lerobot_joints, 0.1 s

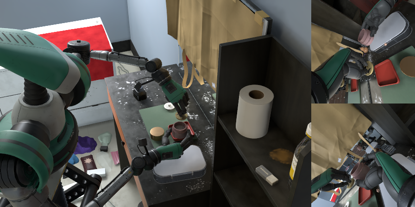R joints 20 0 -56 89 -57 -14 157, 450 249 137, 17 99 1, 99 -17 0, 53, tips 16 13 124, 24 81 125, 6 80 125, -10 43 56, -22 42 51. L joints -38 70 38 117 95 -45 -56, 446 376 135, 35 10 -93, -56 82 -12, 2, tips 14 -38 125, 24 -57 126, 6 -52 124, -10 -42 59, -22 -41 54. Torso joints 239. Camera 560 -886 1181, -13 77 -62, 99 14 -4
{"right_j1.pos": 20.1, "right_j2.pos": -0.1, "right_j3.pos": -55.7, "right_j4.pos": 88.8, "right_j5.pos": -57.4, "right_j6.pos": -13.8, "right_j7.pos": 157.2, "right_grip.pos": 55, "right_thumb_x.pos": 15.7, "right_thumb_y.pos": 12.6, "right_thumb_z.pos": 124.3, "right_index_x.pos": 23.7, "right_index_y.pos": 80.5, "right_index_z.pos": 125.4, "right_middle_x.pos": 5.9, "right_middle_y.pos": 80.3, "right_middle_z.pos": 125.3, "right_ring_x.pos": -10.2, "right_ring_y.pos": 43.1, "right_ring_z.pos": 55.9, "right_little_x.pos": -21.8, "right_little_y.pos": 41.6, "right_little_z.pos": 50.9, "left_j1.pos": -37.5, "left_j2.pos": 70.0, "left_j3.pos": 38.4, "left_j4.pos": 117.3, "left_j5.pos": 94.7, "left_j6.pos": -45.0, "left_j7.pos": -56.3, "left_grip.pos": 2, "left_thumb_x.pos": 13.8, "left_thumb_y.pos": -37.8, "left_thumb_z.pos": 124.7, "left_index_x.pos": 23.7, "left_index_y.pos": -57.5, "left_index_z.pos": 125.5, "left_middle_x.pos": 6.5, "left_middle_y.pos": -51.7, "left_middle_z.pos": 123.6, "left_ring_x.pos": -9.7, "left_ring_y.pos": -41.7, "left_ring_z.pos": 59.1, "left_little_x.pos": -21.6, "left_little_y.pos": -40.6, "left_little_z.pos": 53.8, "t1.pos": 239.1}

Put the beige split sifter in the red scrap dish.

{"right_j1.pos": 20.2, "right_j2.pos": 0.0, "right_j3.pos": -55.8, "right_j4.pos": 88.9, "right_j5.pos": -57.2, "right_j6.pos": -13.9, "right_j7.pos": 157.2, "right_grip.pos": 39, "right_thumb_x.pos": 19.2, "right_thumb_y.pos": 54.5, "right_thumb_z.pos": 112.3, "right_index_x.pos": 21.5, "right_index_y.pos": 59.0, "right_index_z.pos": 121.0, "right_middle_x.pos": 5.6, "right_middle_y.pos": 62.6, "right_middle_z.pos": 120.1, "right_ring_x.pos": -10.4, "right_ring_y.pos": 43.4, "right_ring_z.pos": 55.8, "right_little_x.pos": -21.4, "right_little_y.pos": 41.6, "right_little_z.pos": 50.8, "left_j1.pos": -39.3, "left_j2.pos": 70.4, "left_j3.pos": 32.5, "left_j4.pos": 116.1, "left_j5.pos": 89.6, "left_j6.pos": -36.4, "left_j7.pos": -53.1, "left_grip.pos": 0, "left_thumb_x.pos": 15.1, "left_thumb_y.pos": -43.3, "left_thumb_z.pos": 123.2, "left_index_x.pos": 22.6, "left_index_y.pos": -52.3, "left_index_z.pos": 123.8, "left_middle_x.pos": 6.5, "left_middle_y.pos": -51.8, "left_middle_z.pos": 123.6, "left_ring_x.pos": -9.7, "left_ring_y.pos": -41.8, "left_ring_z.pos": 58.8, "left_little_x.pos": -21.2, "left_little_y.pos": -40.1, "left_little_z.pos": 54.0, "t1.pos": 238.5}
